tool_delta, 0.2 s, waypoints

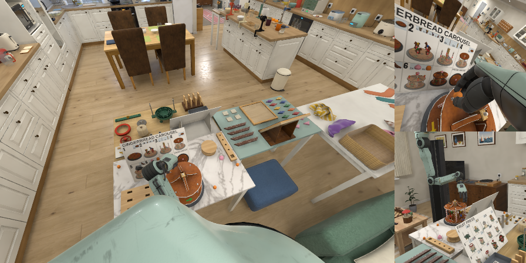R -166 831 408, 1 100 0, 33 0 95, 12, tips 20 39 149, 31 70 150, 8 71 150, -14 52 67. Base. Head 54 50. Camera 1038, 0 77 64, 100 0 0

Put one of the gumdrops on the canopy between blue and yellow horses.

R500500508501501500488t501511497i499494498m500495498r500500500 B500500500
